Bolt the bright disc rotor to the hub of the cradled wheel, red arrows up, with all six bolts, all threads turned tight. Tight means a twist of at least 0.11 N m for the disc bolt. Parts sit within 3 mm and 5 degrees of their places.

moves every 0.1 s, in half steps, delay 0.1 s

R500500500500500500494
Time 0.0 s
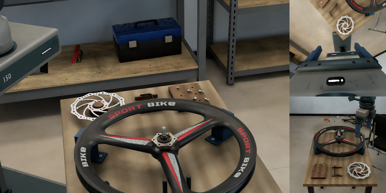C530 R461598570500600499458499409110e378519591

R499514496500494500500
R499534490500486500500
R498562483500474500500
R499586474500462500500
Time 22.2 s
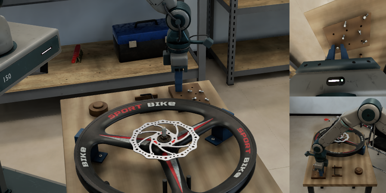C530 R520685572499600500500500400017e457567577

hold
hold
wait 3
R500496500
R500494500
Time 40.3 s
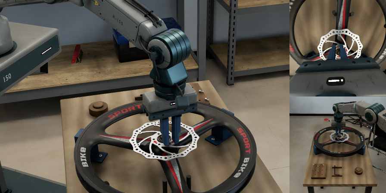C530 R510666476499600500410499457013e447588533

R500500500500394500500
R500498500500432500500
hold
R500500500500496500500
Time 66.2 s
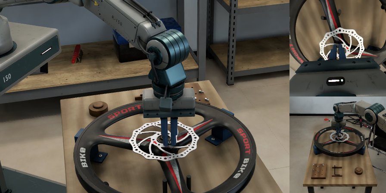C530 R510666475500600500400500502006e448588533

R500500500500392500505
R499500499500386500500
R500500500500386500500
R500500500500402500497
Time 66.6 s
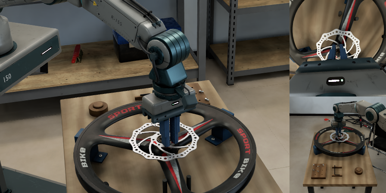C530 R510666475500600499421499439012e446587532

R499500499500478500500
R500500500500560500492
R500500500500604500500
R501500501500614500500
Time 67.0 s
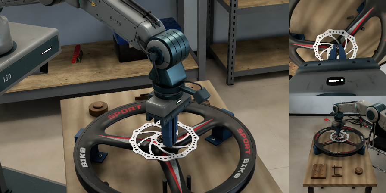C530 R510666475500600499434499425007e446587531

R501500501500614500500
R501500501500598500497
R501500501500522500500
R501500501500440500506
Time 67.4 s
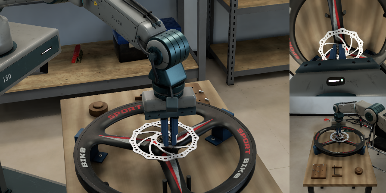C530 R510666475500600500400500494006e447588533

R500500500500396500500
R499498499500386500500
R499498499500386500500
R500500500500402500497
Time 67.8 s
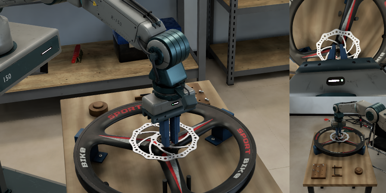C530 R510666475500600499421499439012e446587532

R500500500500478500500
R500500500500560500489
R500500500500604500500
R500500500500614500500
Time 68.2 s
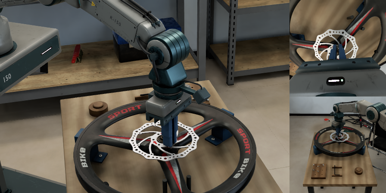C530 R510666475500600499434499425007e446587531

R501500501500614500500
R501500501500598500497
R501500501500522500500
R501500501500438500506
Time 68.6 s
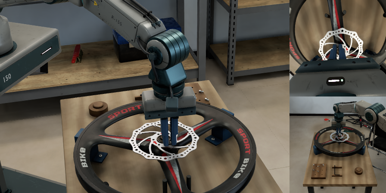C530 R510666475500600500400500494007e447588533

R501500501500394500500
R499500499500386500500
R499500499500386500500
R499500499500402500496
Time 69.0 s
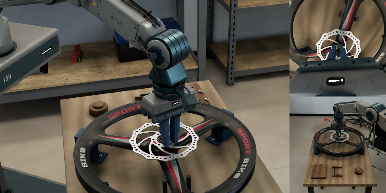C530 R510666475500600499421499439013e446587532

R500498500500478500500
R500498500500562500492
R500500500500606500500
R500500500500614500500
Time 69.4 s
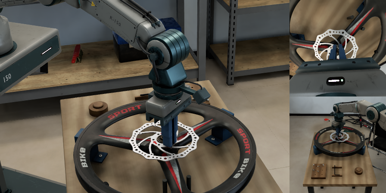C530 R510666475500600500434499425007e446587531

R501500501500614500500
R501500501500598500497
R501500501500522500500
R501500501500438500506e501500501
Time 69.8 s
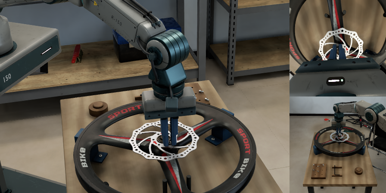C530 R510666475500600500400500494007e447588533

R501500501500394500500
R500500500500386500500
R499498499500386500500
R499498499500402500496
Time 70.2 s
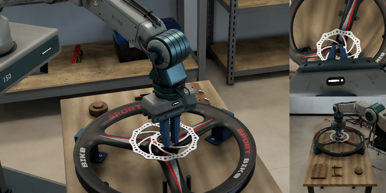C530 R510666475500600500421499439013e447587532

R500500500500478500500
R500500500500562500492
R500500500500604500500
R499500501500614500500
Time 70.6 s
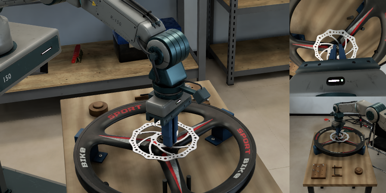C530 R510666475500600499434499425006e446587532

R500500503500614500500
R500500503501598501500
R501500501501522501510
R501500501500438500506
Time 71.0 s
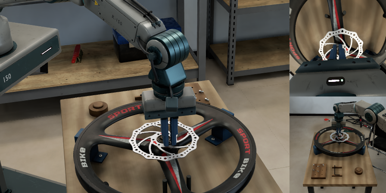C530 R510666474500600500400500494006e448588534

R501500501500394500500
R500498500500386500500
R499500499500386500500
R500500500500394500500
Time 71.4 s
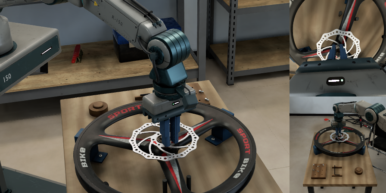C530 R510666475499600499421499439012e447588532

R500500500500432500500
hold
hold
hold
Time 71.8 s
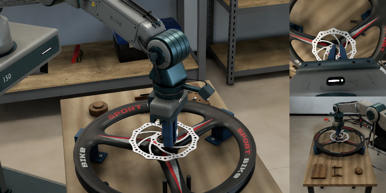C530 R510666475500600499461499408012e446587531

R499500501500546500497
R499500501500592500488
R500500500500612500500
R500500500500614500500
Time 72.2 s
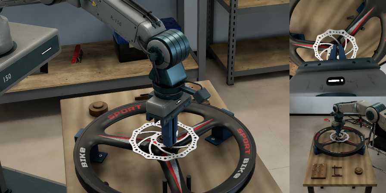C530 R510666475499600499434499425006e446587532

R501498501500614500500
R501498501500604500500
R500500500500482500510
hold
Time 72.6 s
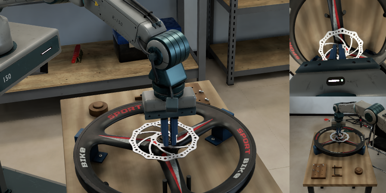C530 R510666475499600500400499495006e448588534

hold
hold
R500500500500500500492
hold
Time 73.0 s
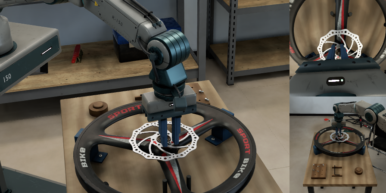C530 R510666475499600500405499470016e447588533

R500500500500500500497
R500490500
R500470500
R501448501499500499514
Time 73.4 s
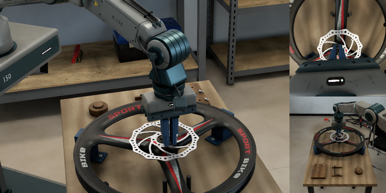C530 R510666475499600500405499470006e447588533

R503430506499498499500
R503446519500494500500
R511482539500488500500
R518498565500482500500
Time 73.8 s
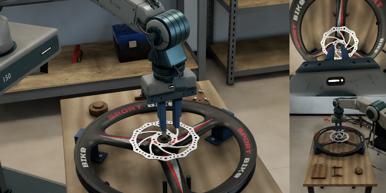C530 R510655476500600499405499468020e446582535

R523502592500474500500
R529508608499468499500
R530510615499466499500
R530508618497466500500
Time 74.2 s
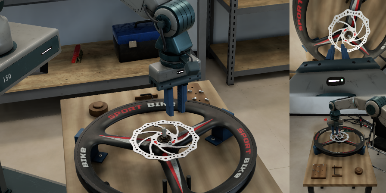C530 R515656494500600499412500452020e448572545

R532508619499466499500
R532510619499466499500
R530508618500466500500
R532508619500466500500
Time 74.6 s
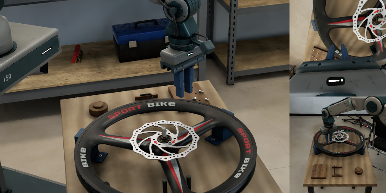C530 R521658519502600498427500431020e450564558

R532510616499466499500
R530512618500466497500
R529514613500468497500
R527524602500470497500
